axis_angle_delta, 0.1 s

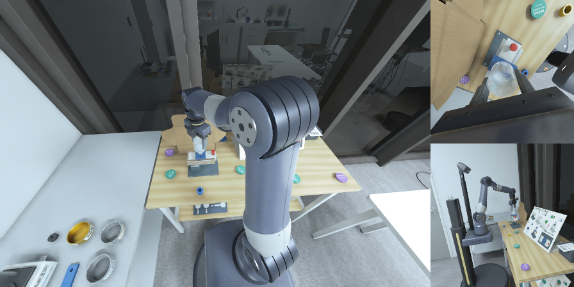R 465 181 1014, 0 0 -100, -71 -70 0, 55. Base. Camera 20 147 1497, 67 -6 -74, -9 -100 0

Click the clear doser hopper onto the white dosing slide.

position: 0.1 0.1 -0.5; rotation: -0.10 0.10 0.99 0.5; gripper: 4.6
base: 0.0 0.0 0.0
